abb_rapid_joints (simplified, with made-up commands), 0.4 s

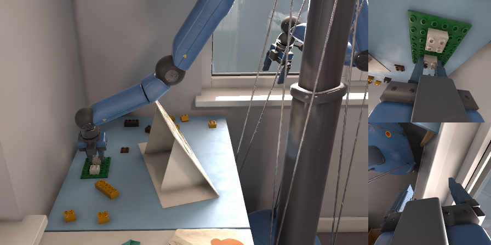R joints -13 -36 143 0 -93 -73, 260 -175 963, 24 6 -97, 97 -7 24, 94. L joints 66 25 43 23 -72 78, 345 602 769, 34 -18 -93, 47 88 0, 31. Torso joints 774. Base. Camera -887 974 1570, 75 -46 -47, -53 -85 -1
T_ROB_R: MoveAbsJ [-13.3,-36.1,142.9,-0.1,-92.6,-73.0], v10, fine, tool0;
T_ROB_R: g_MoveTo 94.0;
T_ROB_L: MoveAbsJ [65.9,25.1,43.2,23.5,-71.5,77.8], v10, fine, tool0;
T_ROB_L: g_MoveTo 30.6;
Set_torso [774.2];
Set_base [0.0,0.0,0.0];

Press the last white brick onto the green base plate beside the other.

T_ROB_R: MoveAbsJ [-13.1,-36.2,143.1,0.0,-92.7,-73.1], v10, fine, tool0;
T_ROB_L: MoveAbsJ [65.6,23.8,46.1,22.8,-72.8,78.8], v30, fine, tool0;
T_ROB_L: g_MoveTo 45.6;
Set_base [0.0,0.2,0.0];
